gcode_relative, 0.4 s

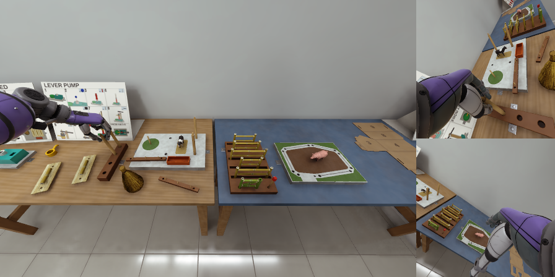R 274 -400 471, 0 0 -100, 100 0 0, 96, tips 15 -12 123, 21 106 124, 4 106 125, -13 107 122. L 574 444 140, -1 0 -100, -64 77 1, 9, tips 15 -33 124, 23 -58 125, 6 -55 125, -10 -40 66. Base. Head 0 45. Camera 155 0 550, 71 0 -70, 0 -100 0

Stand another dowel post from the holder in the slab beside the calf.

T2 G91 G1 X1.1 Y-0.1 Z20.7 A0.0 B0.0 C0.0 S0.0
T2 M100 (thumb) 1.3 -3.2 -0.6
T2 M100 (index) 0.1 2.4 0.2
T2 M100 (middle) 0.0 2.5 0.2
